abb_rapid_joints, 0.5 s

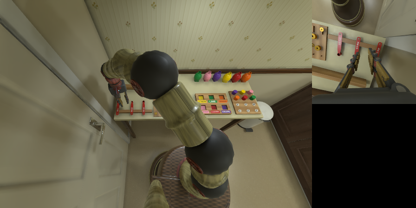R joints -48 25 26 82 3 54 24, 425 454 110, -10 -6 -99, -38 92 -2, 28. Torso joints 255. Camera 40 204 866, 46 4 -89, 10 -100 0
MoveAbsJ [-48.0,24.9,26.0,81.5,2.5,53.9,23.9], vmax, fine, tool0;
g_MoveTo 28.4;
Set_torso [254.6];

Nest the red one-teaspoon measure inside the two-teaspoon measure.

MoveAbsJ [-51.3,33.6,24.8,73.7,5.3,52.9,38.2], vmax, fine, tool0;
